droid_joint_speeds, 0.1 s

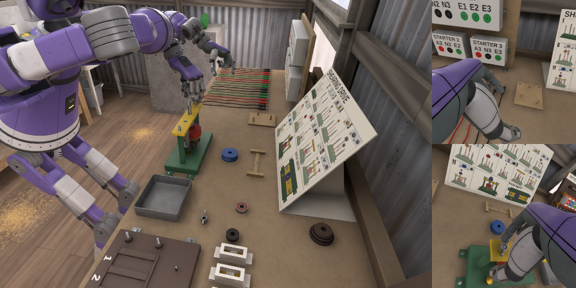R joints 136 1 -99 101 -104 99 -55, 465 81 171, 0 1 -100, 89 -46 -1, 30, tips 15 14 124, 17 75 125, 7 44 74, -10 40 66. L joints 126 87 -97 116 70 -45 77, 531 330 177, 26 -51 -82, -88 -47 0, 43, tips 15 -7 124, 15 -86 125, 7 -44 74, -10 -40 66. Torso joints 403. Base. Camera 694 -680 529, -16 80 -58, 98 19 0

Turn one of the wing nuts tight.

[0.02, 0.03, 0.05, 0.31, 0.07, 0.11, 0.26, 0.64, 0.000, 0.000, 0.000, 0.001, 0.011, -0.004, 0.000, 0.000, 0.000, 0.000, 0.000, 0.000, 0.00, 0.01, 0.00, 0.00, 0.01, 0.01, -0.01, 0.55, 0.000, 0.000, 0.000, 0.000, 0.000, 0.000, 0.000, 0.000, 0.000, 0.000, 0.000, 0.000, 0.000, 0.000, 0.000, 0.00]
